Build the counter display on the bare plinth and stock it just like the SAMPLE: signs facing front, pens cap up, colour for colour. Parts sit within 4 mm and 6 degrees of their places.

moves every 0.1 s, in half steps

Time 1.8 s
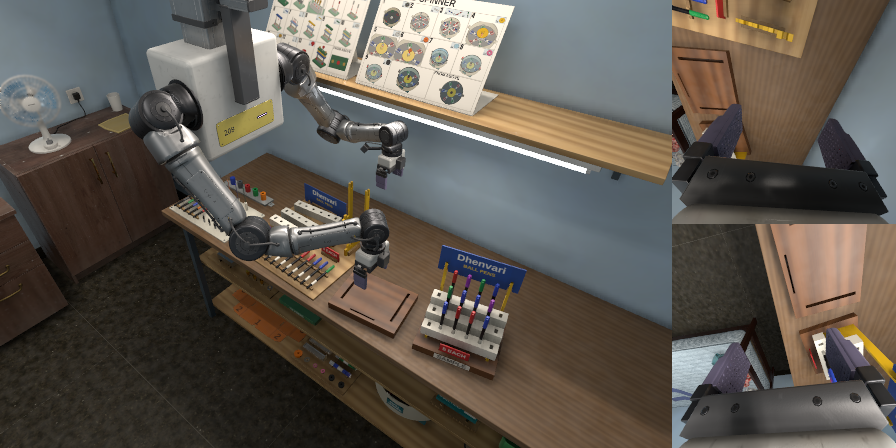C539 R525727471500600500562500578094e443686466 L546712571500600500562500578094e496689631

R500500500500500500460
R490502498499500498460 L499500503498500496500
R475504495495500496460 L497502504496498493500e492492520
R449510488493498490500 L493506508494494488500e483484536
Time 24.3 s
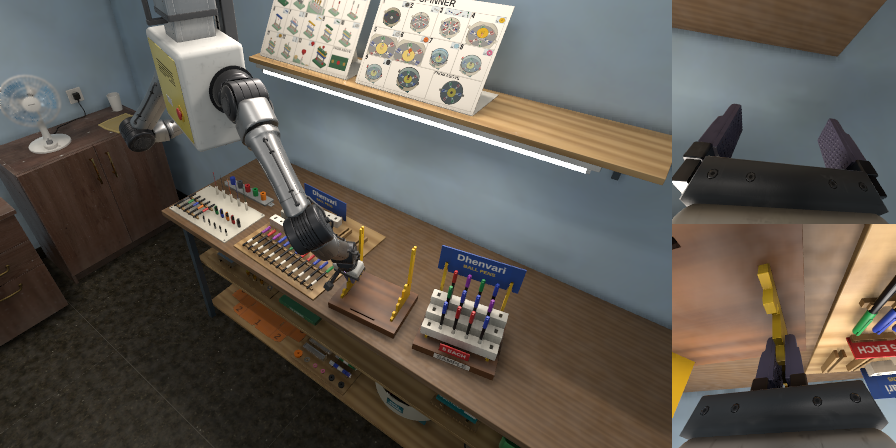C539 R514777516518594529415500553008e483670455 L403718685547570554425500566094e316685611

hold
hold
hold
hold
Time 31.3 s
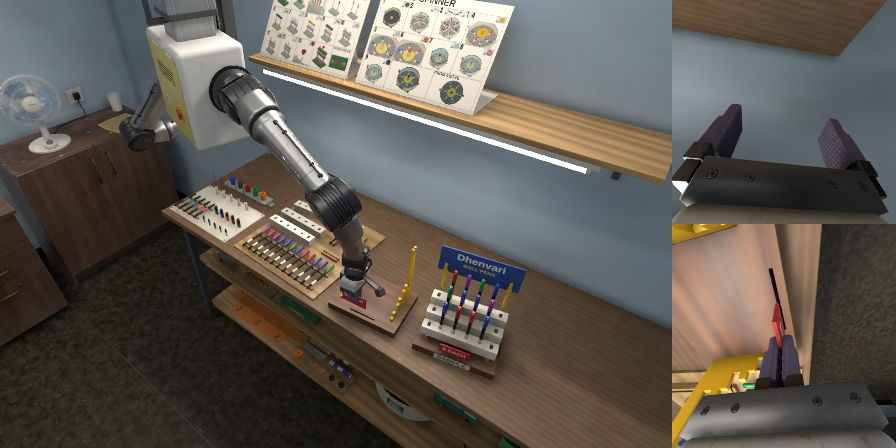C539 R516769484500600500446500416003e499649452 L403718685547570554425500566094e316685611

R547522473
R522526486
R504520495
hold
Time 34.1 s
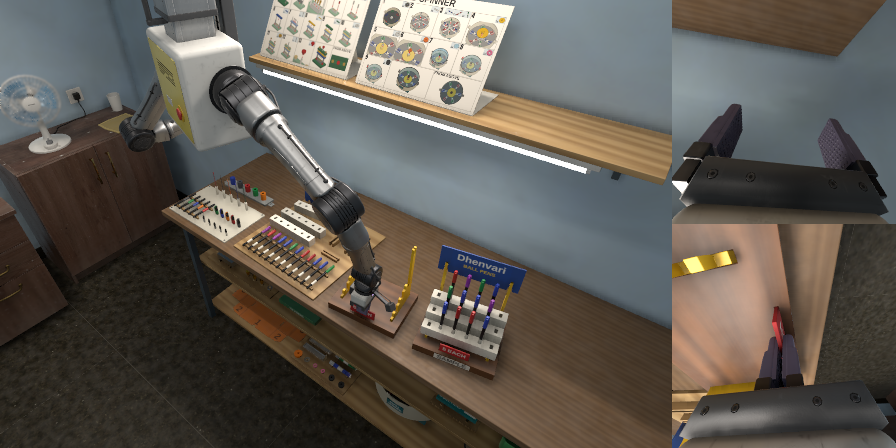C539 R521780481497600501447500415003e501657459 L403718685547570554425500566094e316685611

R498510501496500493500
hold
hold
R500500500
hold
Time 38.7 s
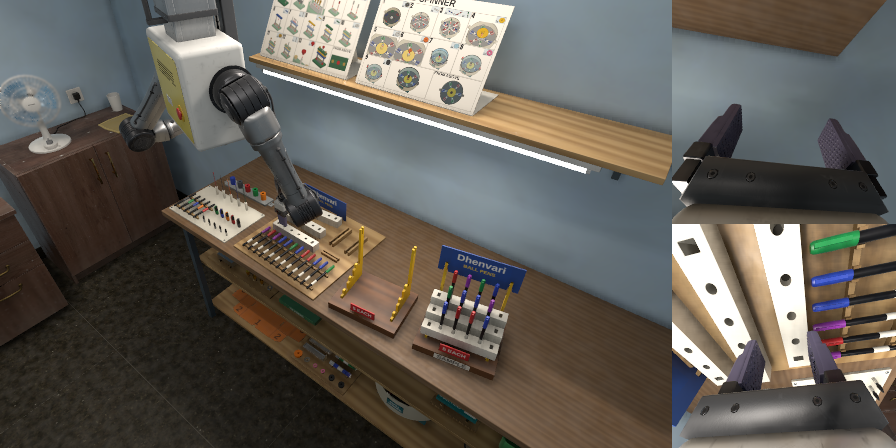C539 R451774594500600500435500424054e473702520 L403718685547570554425500566094e316685611

hold
R514498479
R526498459
R527510457
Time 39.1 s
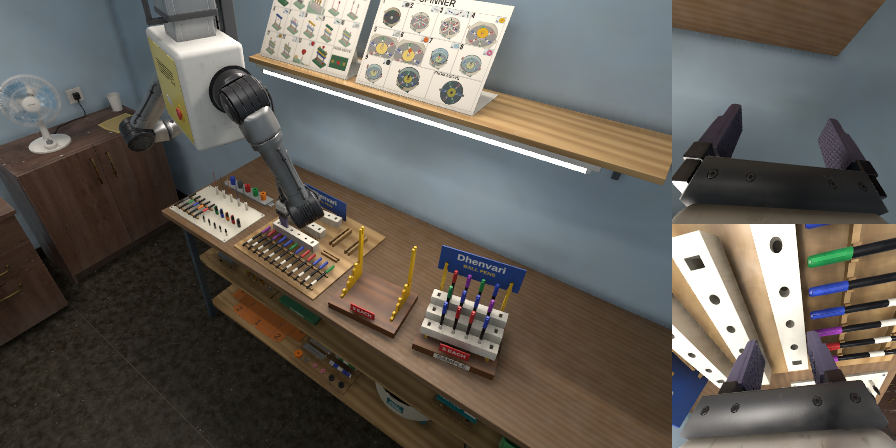C539 R453774589500600500435500424054e475701515 L403718685547570554425500566094e316685611

R516524474
R505534493
R501536497
R502528499
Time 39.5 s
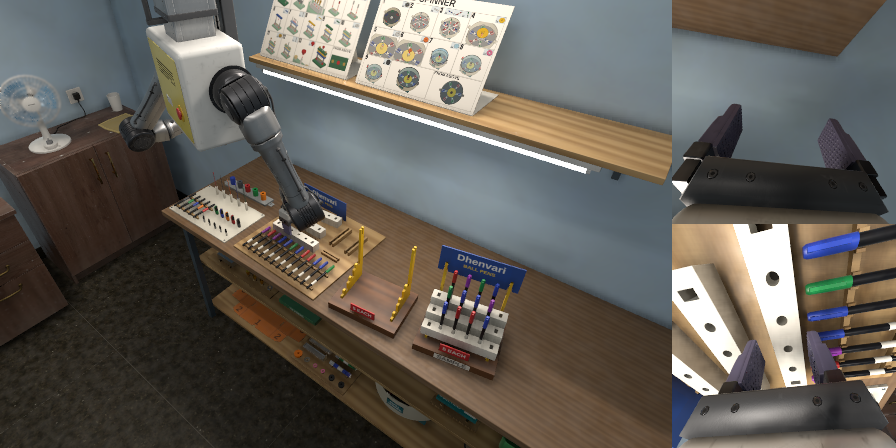C539 R455780586500600500435500424054e475701514 L403718685547570554425500566094e316685611

R500520500500500500473
R501510502
R500506500
hold
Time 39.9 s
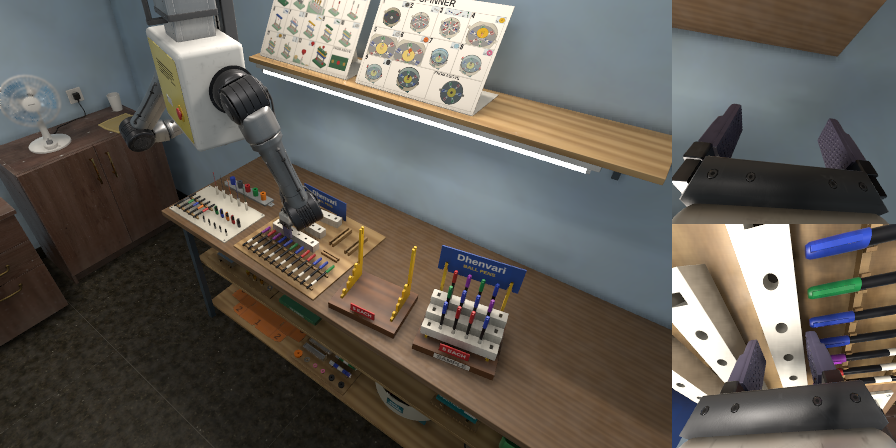C539 R455783586500600500435500424047e474701515 L403718685547570554425500566094e316685611

hold
hold
hold
hold
hold
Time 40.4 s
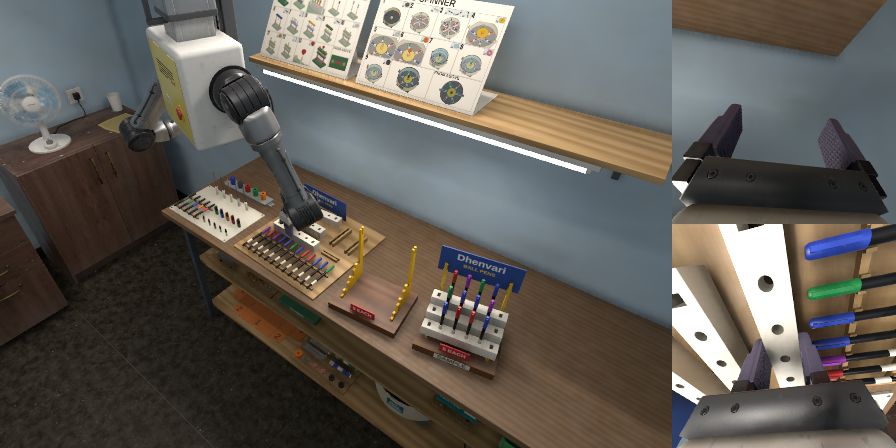C539 R455783586500600500435500424036e474701515 L403718685547570554425500566094e316685611

R501484502
R500464500
R502438490
R503424476500498500500e534484462
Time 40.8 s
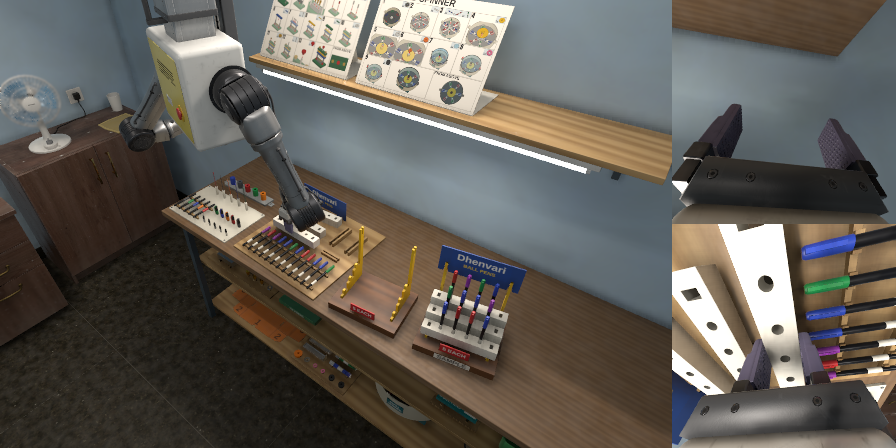C539 R455776585500600500435500424036e476700512 L403718685547570554425500566094e316685611

R510436445
R513458417498496501500
R513476394498496501500
R513486392500496500500
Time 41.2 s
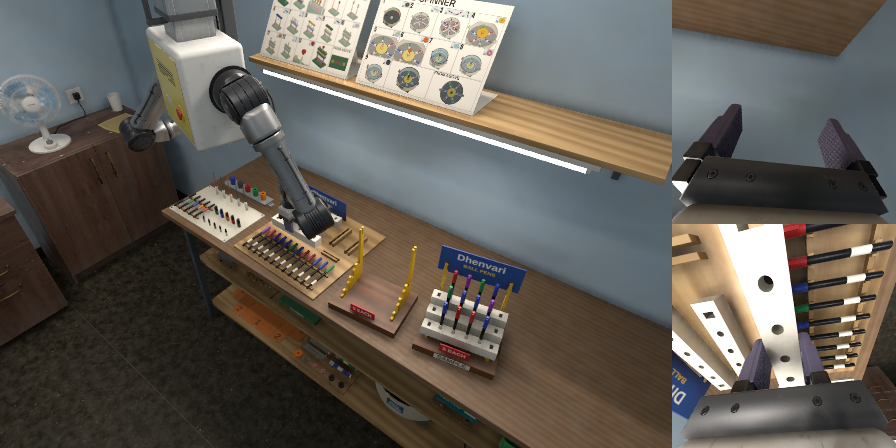C539 R458766570500600500437500422036e483695496 L403718685547570554425500566094e316685611

R517488394500496500500
R515488395500494500500
R515488395500494500500
R516490392
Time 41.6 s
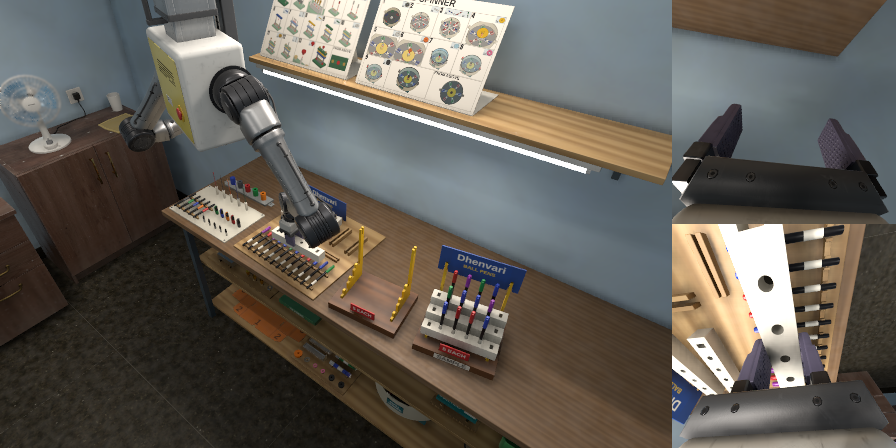C539 R461763547500600500440500420036e487685476 L403718685547570554425500566094e316685611

R520490395500496500500
R526490398
R543492405498496501500
R560494412498496501500
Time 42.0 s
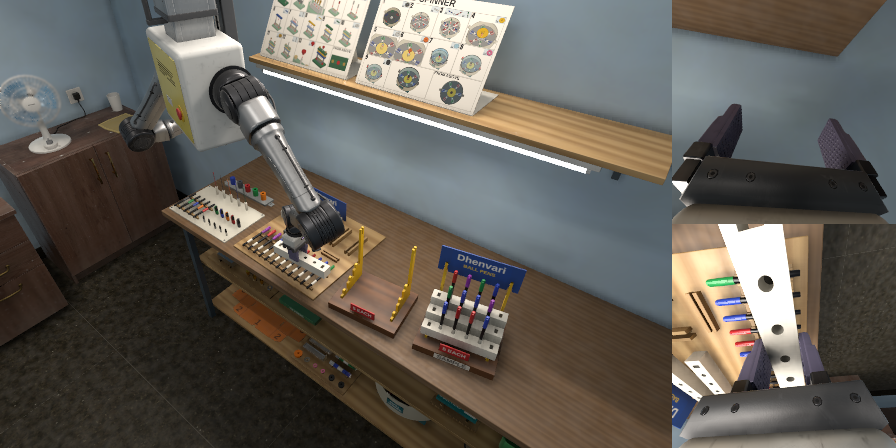C539 R467761526500600500442500419036e490671461 L403718685547570554425500566094e316685611

R580498429499496498500
R588502440
R594502447500498500500
R597502447500496500500
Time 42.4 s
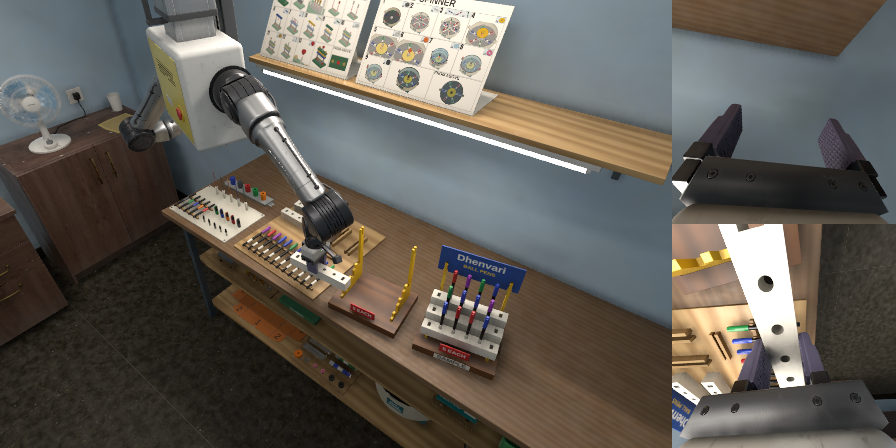C539 R485762512500600500444500417036e495658455 L403718685547570554425500566094e316685611

R597502447
R595502448499498498500
R593502449499498498500
R595502448500496500500
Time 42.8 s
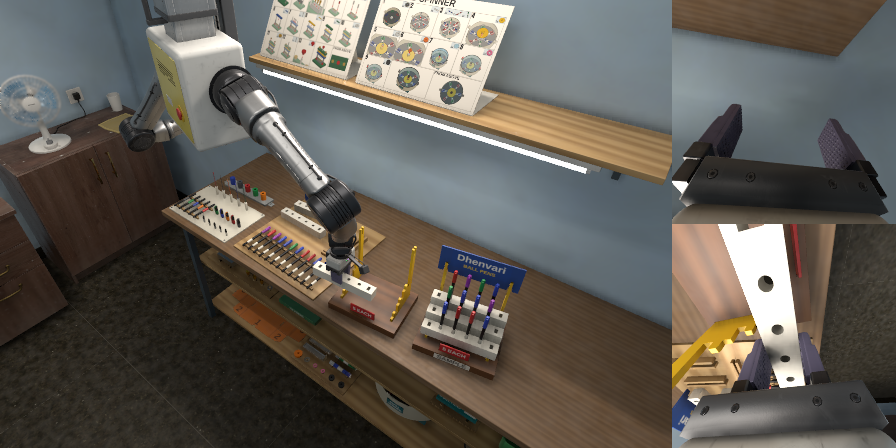C539 R505762501500600500446500416036e499650453 L403718685547570554425500566094e316685611

R591504450
R581506456499498498500
R555516471499498498500
R530528489
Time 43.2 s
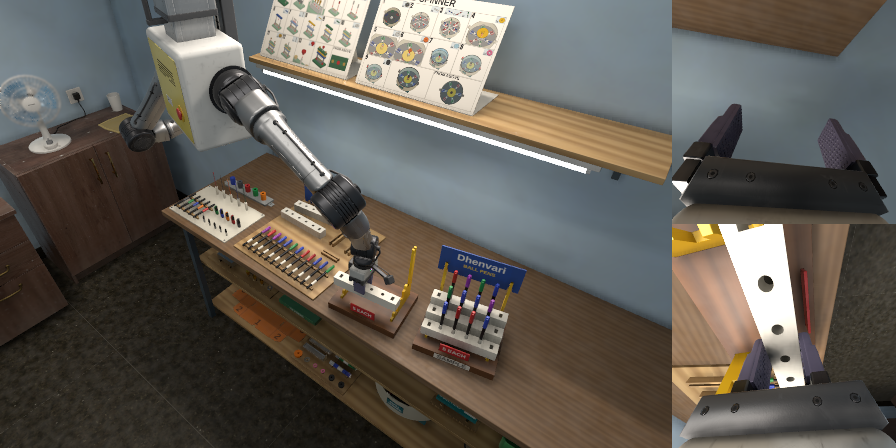C539 R522764492500600500447500415036e501649454 L403718685547570554425500566094e316685611

R512530501
R504522503
R502512499
R500504500
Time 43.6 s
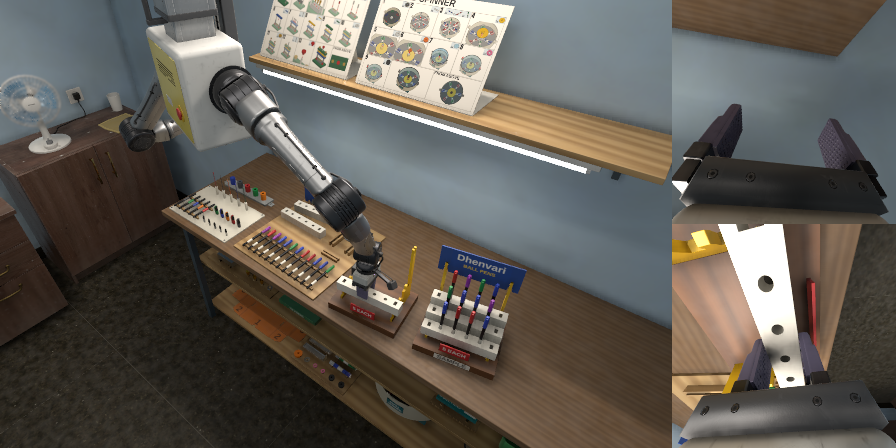C539 R523769492500600500447500415036e502653457 L403718685547570554425500566094e316685611

hold
hold
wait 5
R500510500
R500522500
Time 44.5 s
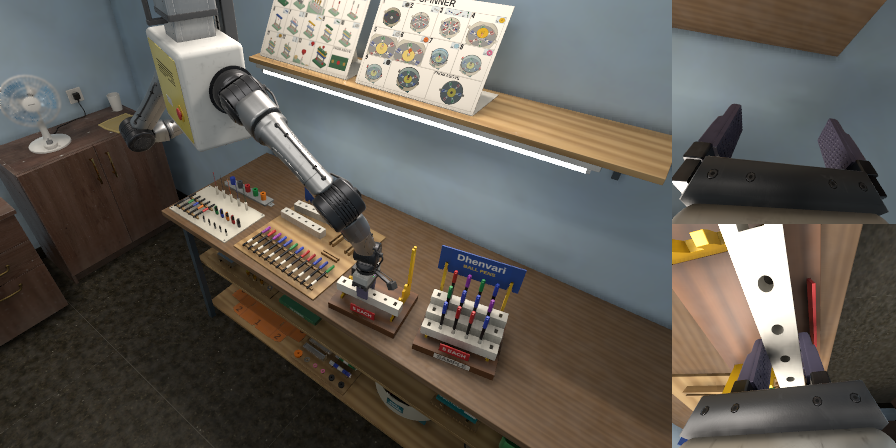C539 R524770492500600500447500415036e502653457 L403718685547570554425500566094e316685611

R500526500
R500522500
R502514499
R500508500
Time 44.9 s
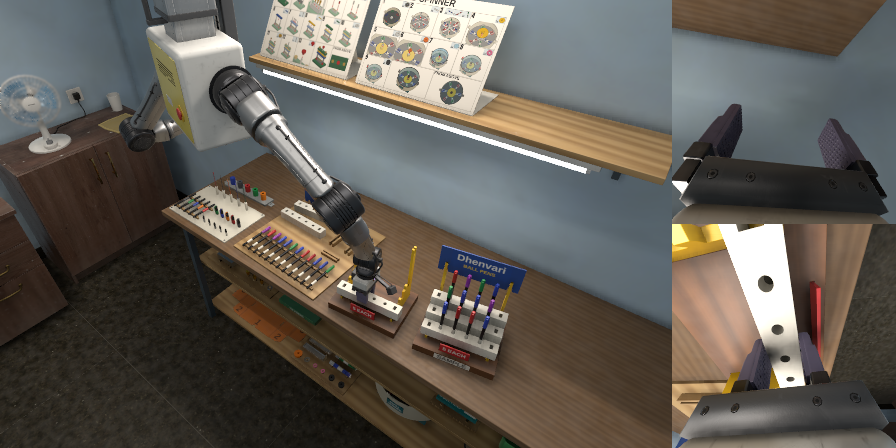C539 R524775492500600500447500415036e501657459 L403718685547570554425500566094e316685611

R500502500
hold
hold
hold
R500500500500500500518
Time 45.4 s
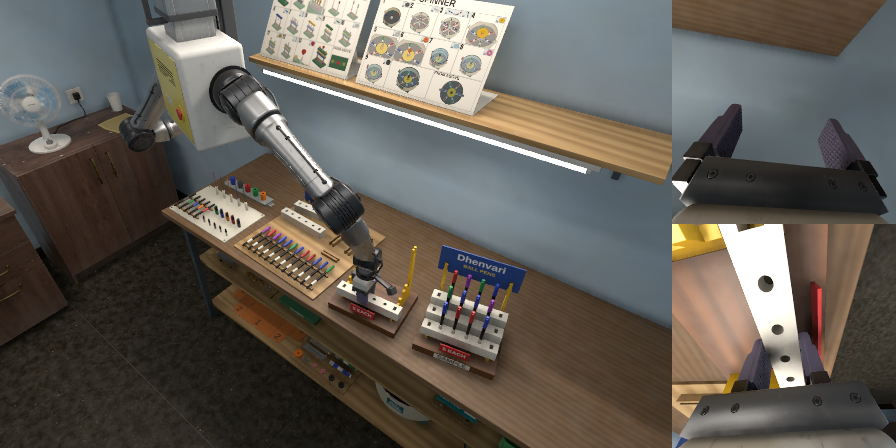C539 R524775492500600500447500415036e501657460 L403718685547570554425500566094e316685611

hold
hold
hold
hold
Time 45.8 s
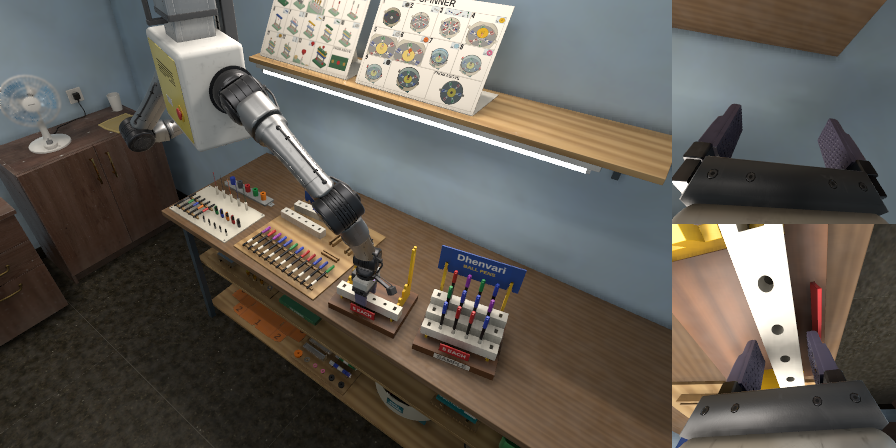C539 R524775492500600500447500415054e501657460 L403718685547570554425500566094e316685611

hold
R500492500
R500476500
R496456502
R488440506
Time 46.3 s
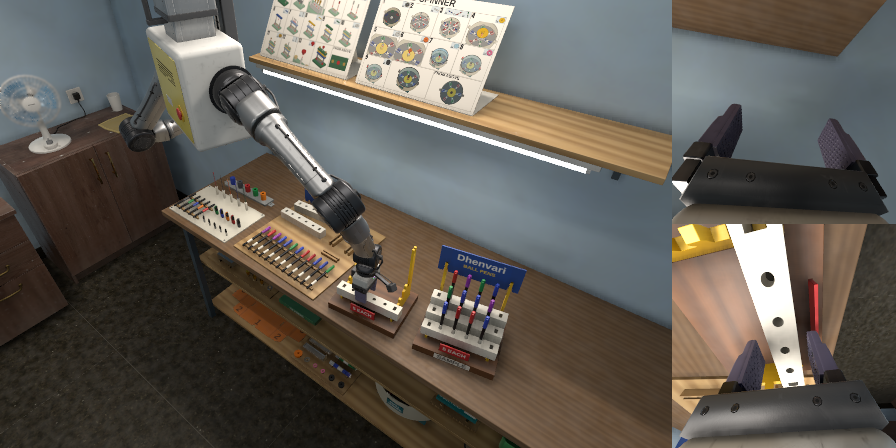C539 R523770492500600500447500415054e501654457 L403718685547570554425500566094e316685611

R466446522500502500500
R435472540
R411494555501504502500e494512501
R403502560501504502500
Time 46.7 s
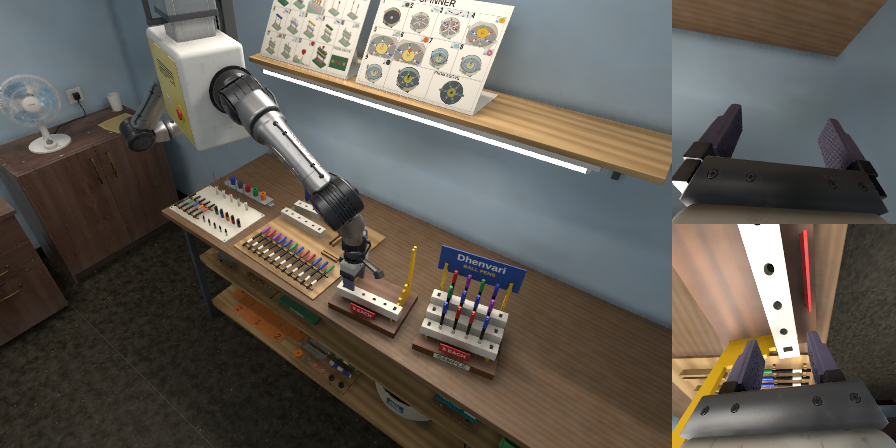C539 R511763500500600500446500416054e500650454 L403718685547570554425500566094e316685611

R409502559500504500500
R408500557500504500500
R410500561500506500500
R412500564
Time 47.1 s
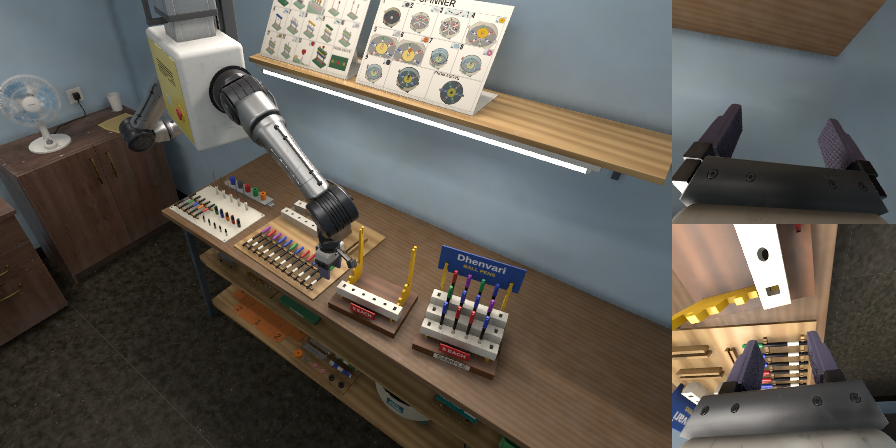C539 R492763512500600500443500418054e497658456 L403718685547570554425500566094e316685611

R420502571500504500500
R429504580501504502500
R443504590501504502500
R457504599500504500500
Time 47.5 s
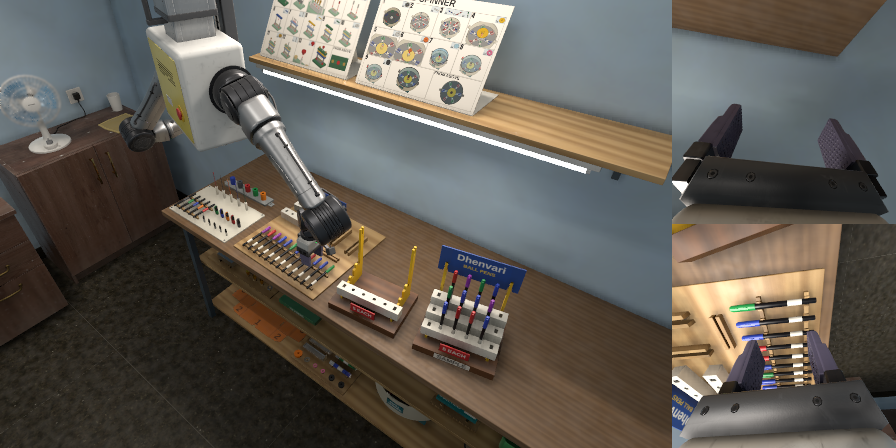C539 R476764529500600500441500420054e493671464 L403718685547570554425500566094e316685611

R470504603
R479506606500502500500
R481506607500504500500
R482506609e494550589
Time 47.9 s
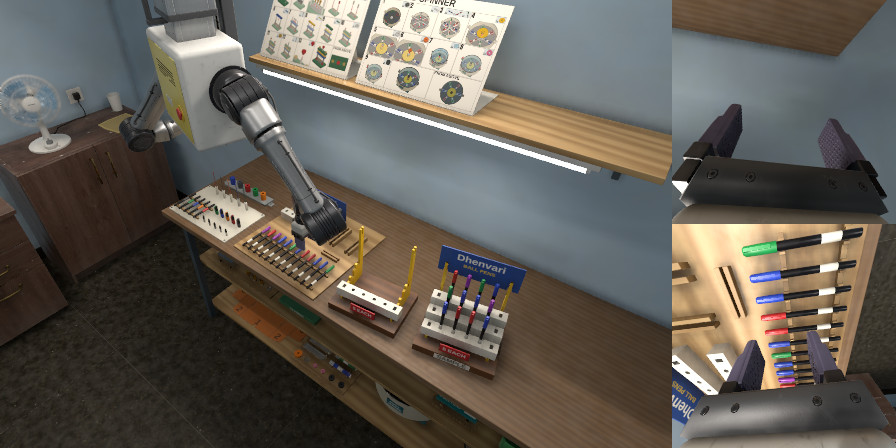C539 R471765551500600500439500421054e491684480 L403718685547570554425500566094e316685611

R479504608500502500500
R481504607500502500500
R480506605500504500500
R481506607
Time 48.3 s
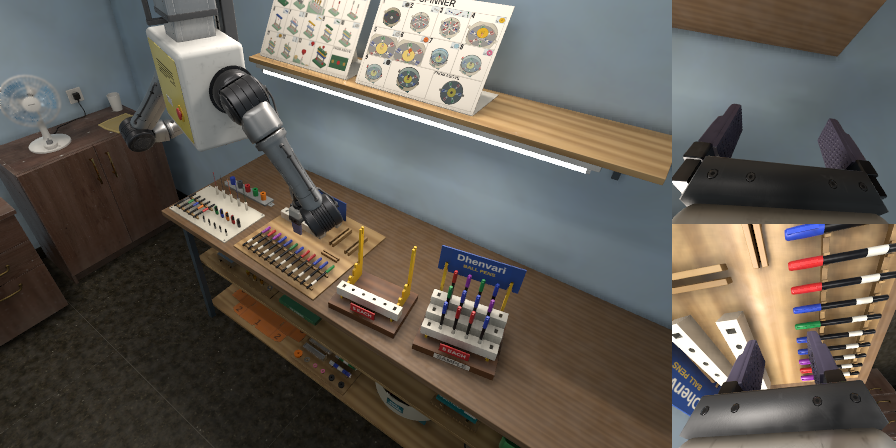C539 R467766574500600499437500422054e488693500 L403718685547570554425500566094e316685610

R482504609500502500500
R483504606500502500500
R483510601503504501500
R484518594
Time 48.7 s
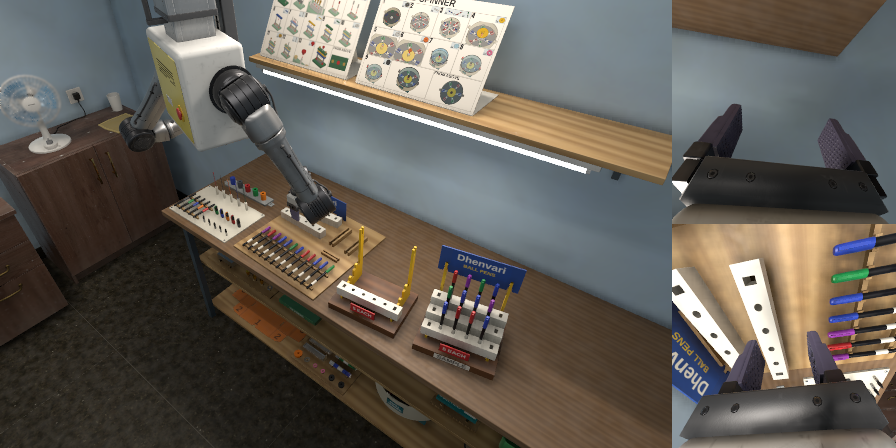C539 R463768596500600500436500424054e483698521 L403718685547570554425500566094e316685610

R486526568500502500500
R493530535
R499526507
R500516500
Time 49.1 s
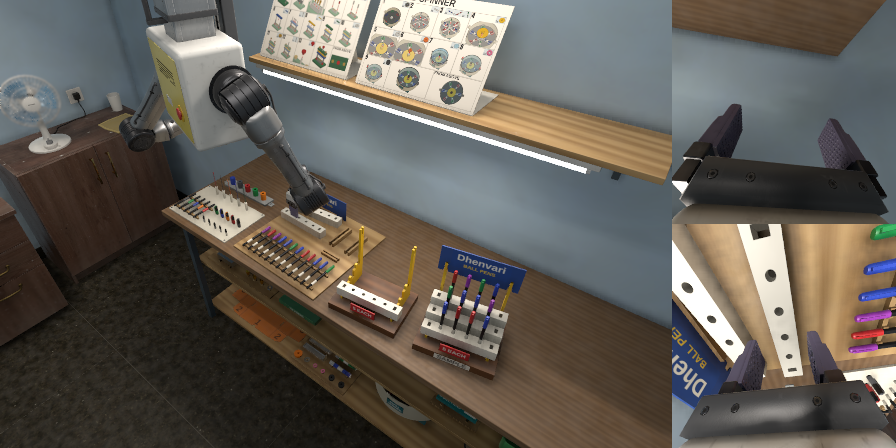C539 R461773606500600500435499424054e478699531 L403718685547570554425500566094e316685611

R500506500
R500502500
hold
hold
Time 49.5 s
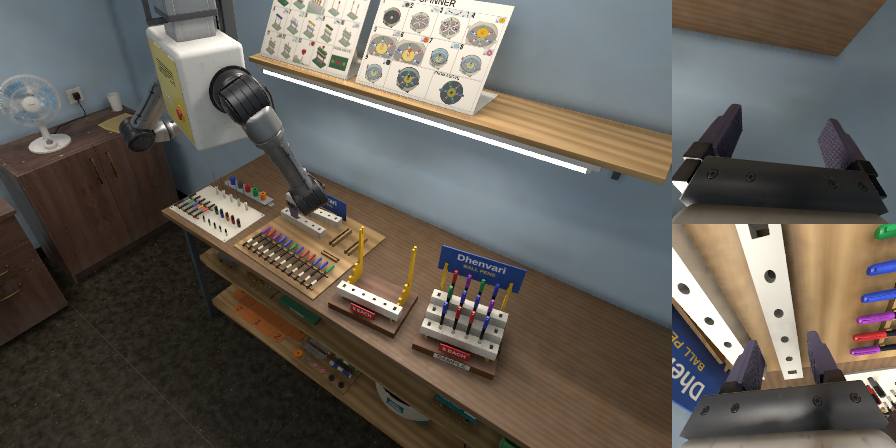C539 R461774606500600500435500424054e478699531 L403718685547570554425500566094e316685611

hold
R500518500
R500538500
R499544498
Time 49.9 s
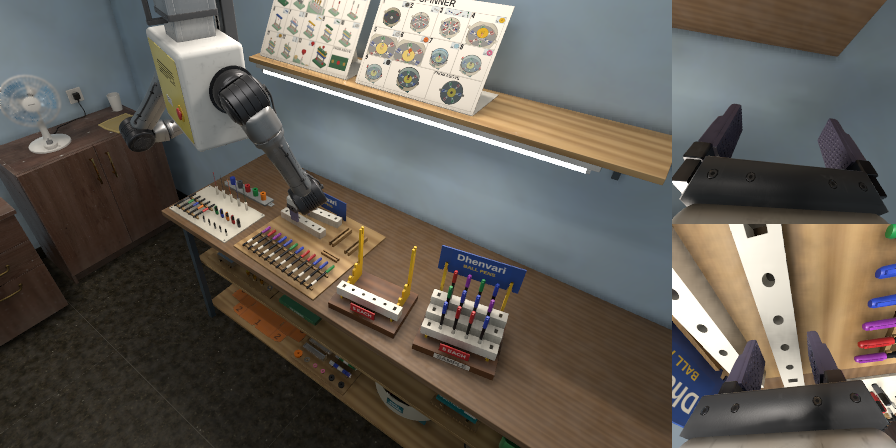C539 R461779606500600500435500424054e476699532 L403718685547570554425500566094e316685611

R500538500
R500528500
R500520500500500500473
R500512500
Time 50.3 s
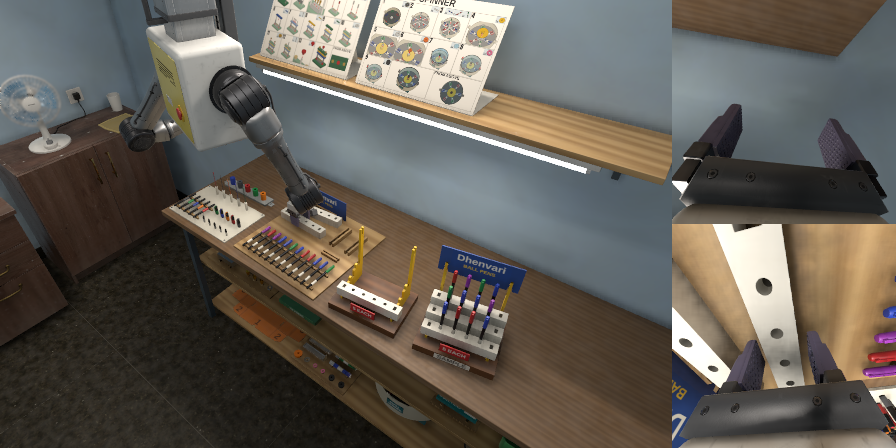C539 R461785605500600500435500424054e474700535 L403718685547570554425500566094e316685611

R500506500
hold
hold
hold
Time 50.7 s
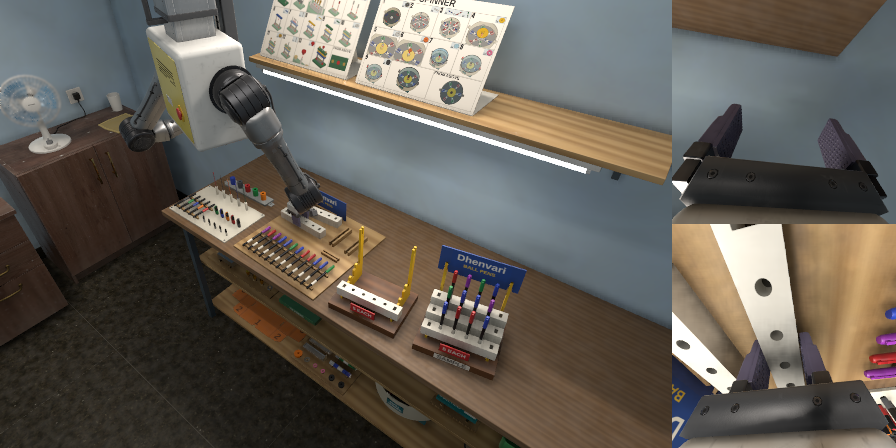C539 R461785606500600500435500424036e473700535 L403718685547570554425500566094e316685611

hold
hold
hold
R500484500
R501464497
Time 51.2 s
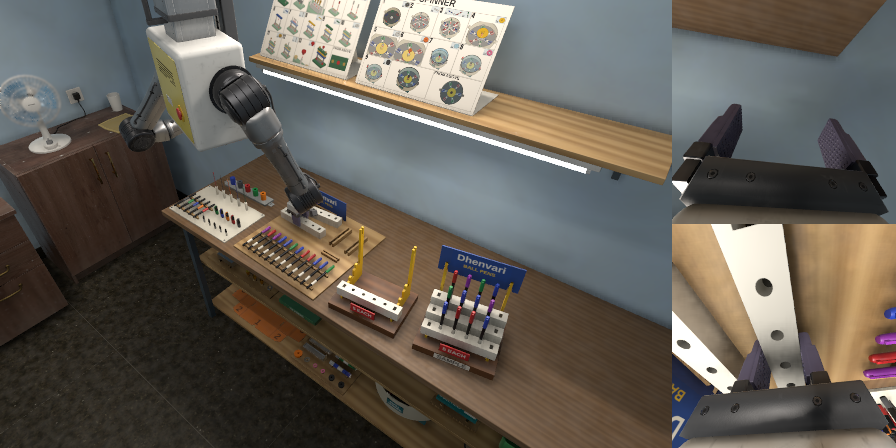C539 R461784605500600500435500424036e474700534 L403718685547570554425500566094e316685611

R503438492
R504422478
R505430445500498500500
R507452415500496500500e542486413
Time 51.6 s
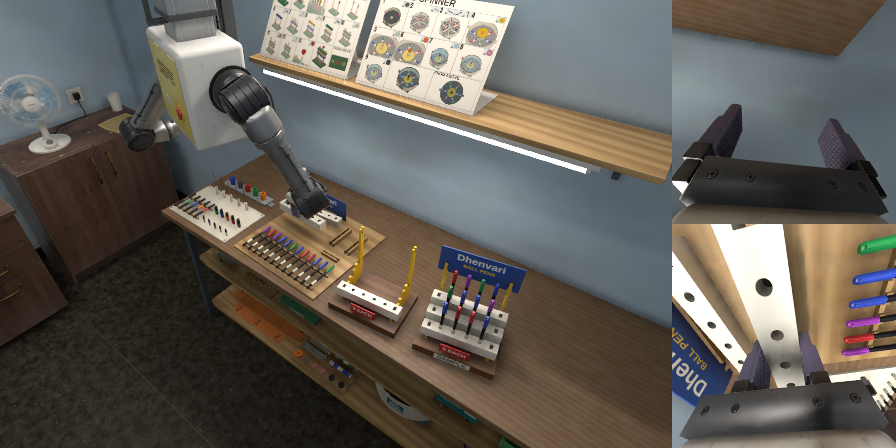C539 R462770600500600500435500424036e480699524 L403718685547570554425500566094e316685611

R511470395
R512478392500496500500
R510480393
R510482393498496501500
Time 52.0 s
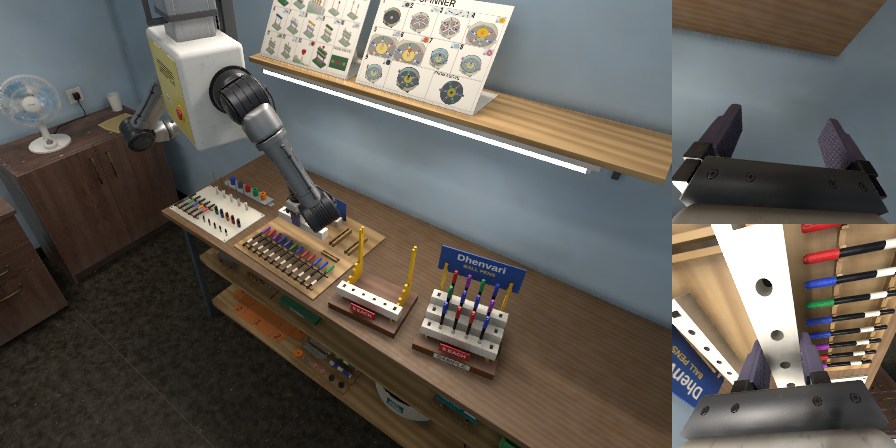C539 R464765578500600500437500422036e487694503 L403718685547570554425500566094e316685611

R510482393498496501500
R512482392500496500500
R512480392500496500500
R512480392500496500500
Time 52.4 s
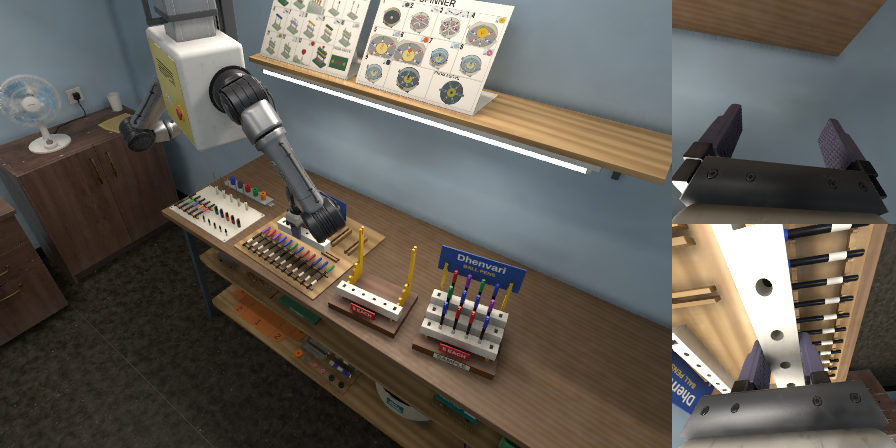C539 R466761555500600500440500420036e491685482 L403718685547570554425500566094e316685611

R515480395500496500500
R520482395500496500500
R537486402499496498500
R556490412499496498500
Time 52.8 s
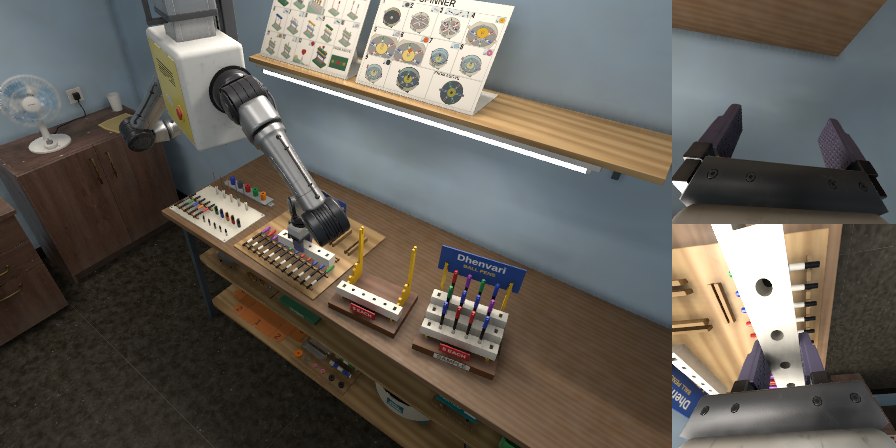C539 R471757533500600500442500419036e493671465 L403718685547570554425500566094e316685611

R578496430498496501500
R591500441
R599502448500498500500
R597502452
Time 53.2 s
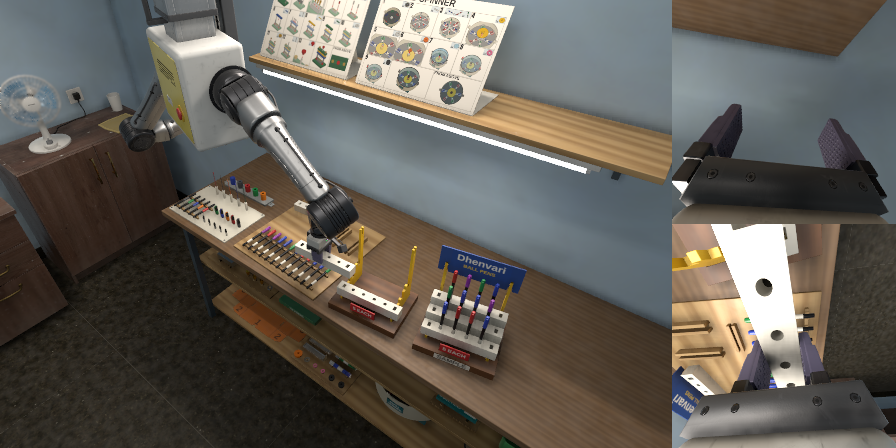C539 R489757520499600500444500417036e498658457 L403718685547570554425500566094e316685611

R598502451499496498500
R598502451
R598502449500498500500
R596502450500498500500
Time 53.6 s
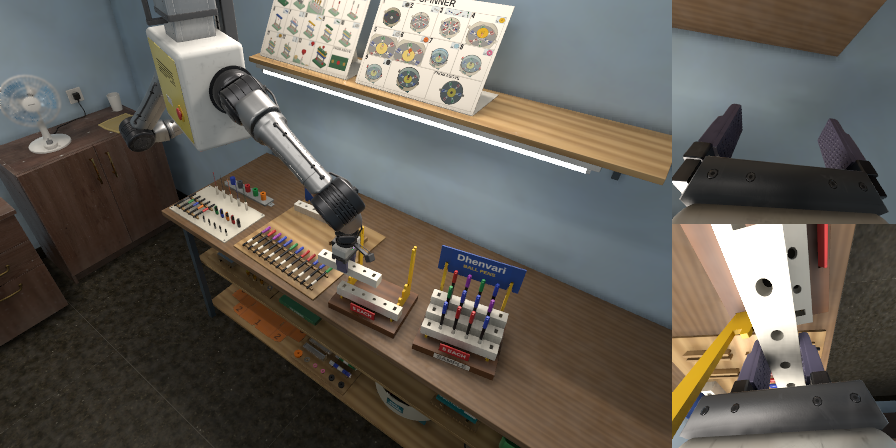C539 R510758509500600500446500416036e501650455 L403718685547570554425500566094e316685611

R593502454499496498500
R584506458
R558518472
R532528488
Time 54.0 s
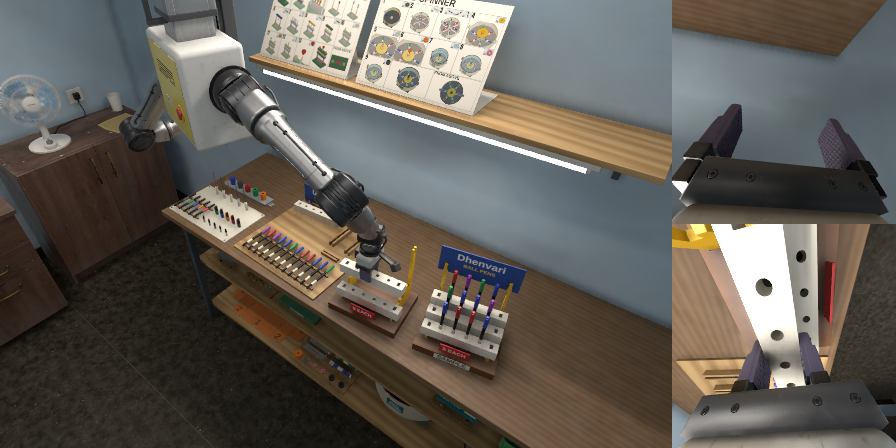C539 R527759500500600500447500415036e503649456 L403718685547570554425500566094e316685611

R512530501
R504524503
R501512502
hold
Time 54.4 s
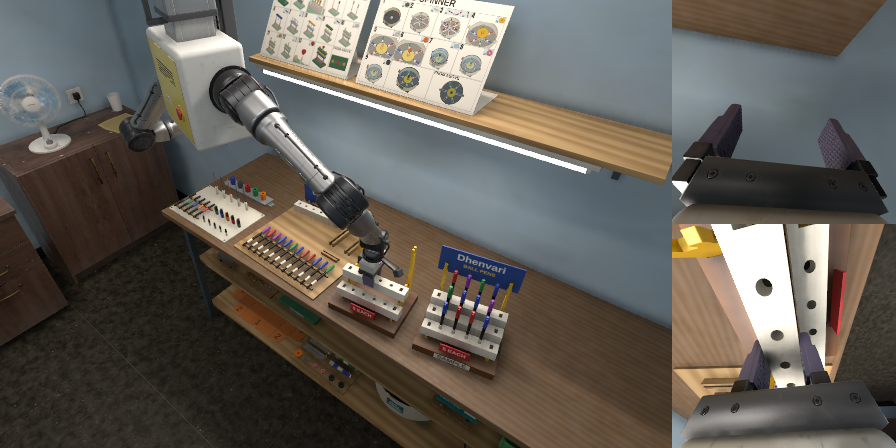C539 R529765501500600500447500415036e504653459 L403718685547570554425500566094e316685611

hold
hold
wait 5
R500512500
R501522497
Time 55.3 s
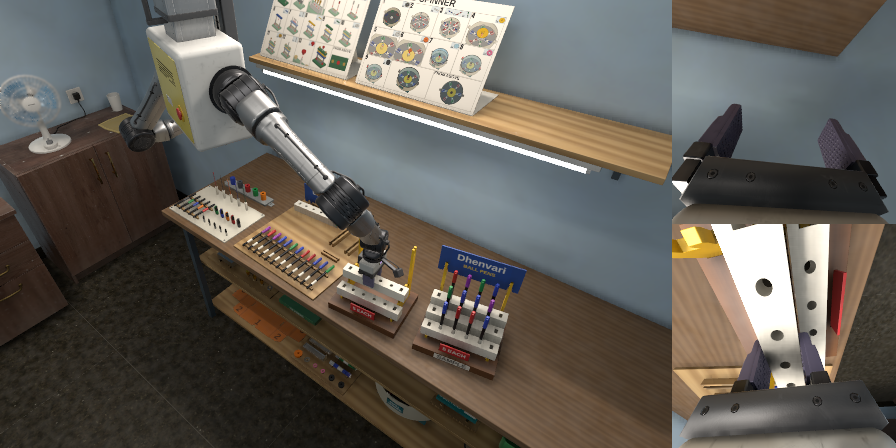C539 R529765501500600500447500415036e504653459 L403718685547570554425500566094e316685611

R500526500
R502522499
R500514500
R500506500
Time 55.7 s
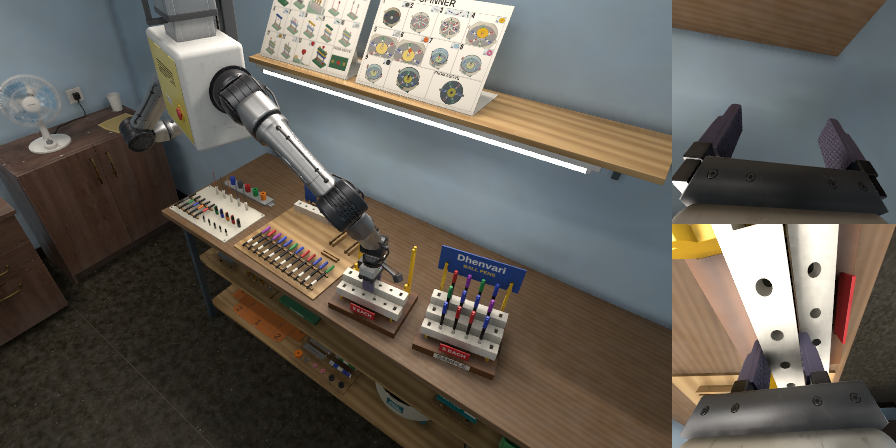C539 R529770501500600500447500415036e503657462 L403718685547570554425500566094e316685611

hold
R502500499
hold
hold
R500500500500500500518
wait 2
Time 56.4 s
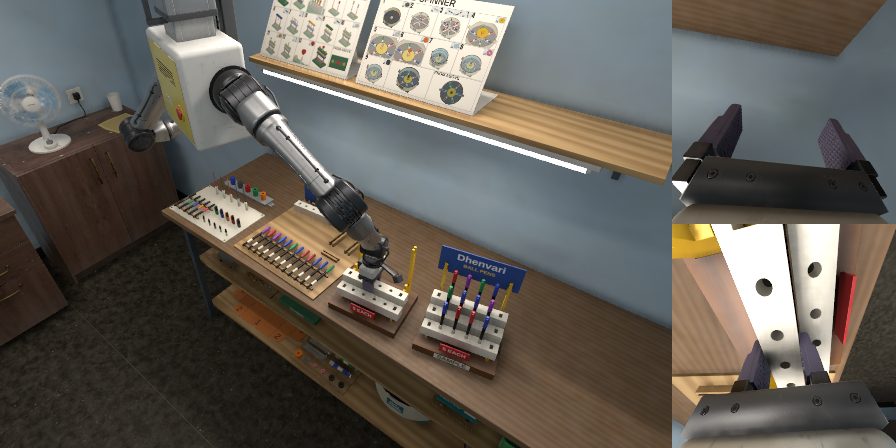C539 R529770501500600500447500415036e503657462 L403718685547570554425500566094e316685611

hold
hold
hold
hold
hold
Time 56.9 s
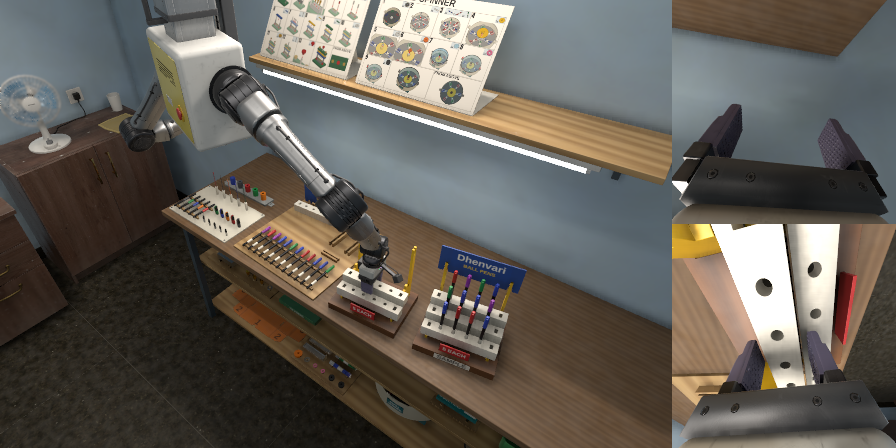C539 R529770501500600500447500415054e503657462 L403718685547570554425500566094e316685611

R500492500
R500476500
R498454496
R490438489
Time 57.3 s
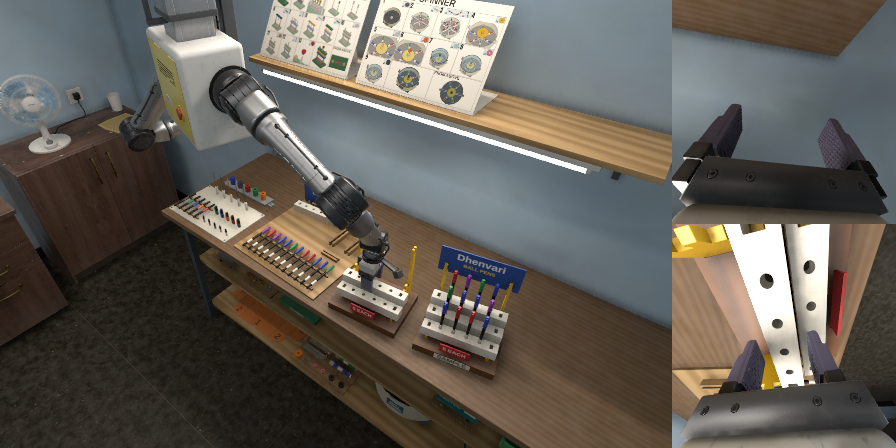C539 R528764500500600500447500415054e503653459 L403718685547570554425500566094e316685611

R466444486
R431468489
R405490509
R400500534
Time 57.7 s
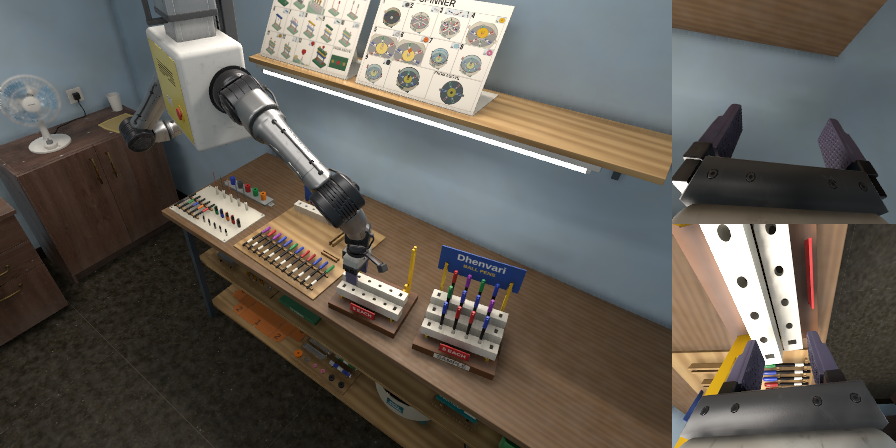C539 R513757500500600500447500415054e501646452 L403718685547570554425500566094e316685611

R406500553500502500500e495522507
R407500560
R408500562
R407502560
